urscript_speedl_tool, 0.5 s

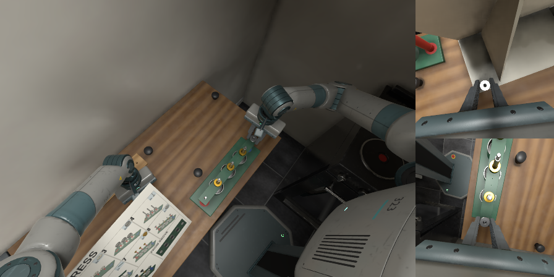R 229 751 349, 0 100 0, -79 0 62, 29. L -170 851 116, 21 95 -25, -75 0 -66, 29. Base. Camera 876, 5 91 41, 100 -6 0

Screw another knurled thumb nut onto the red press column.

speedl(in_tool([0.000, 0.000, 0.000, 0.00, 0.00, 0.00]), a=5) # right
rq_move(253) # right
speedl(in_tool([-0.046, -0.091, -0.170, 0.00, 0.00, 0.00]), a=5) # left
rq_move(254) # left
set_base([0.000, 0.000, 0.000])
